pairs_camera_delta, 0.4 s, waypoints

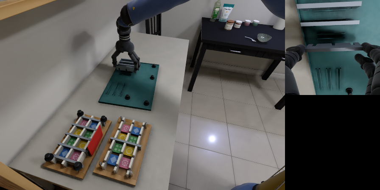R -107 -182 976, -4 72 70, 96 22 -17, 123, tips 0 -74 177, 15 75 178, -15 67 179. Base. Camera 623, 3 -71 -70

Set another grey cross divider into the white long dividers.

position x=+17 y=+99 z=-128 rotation rx=-0.1 ry=+1.5 rz=+0.8 grip=-15 thumb thumb_x=+0 thumb_y=+6 thumb_z=+1 index index_x=+0 index_y=-9 index_z=+1 middle middle_x=+0 middle_y=+0 middle_z=+0 | base forward=+0 left=+0 turn_left=+0.0
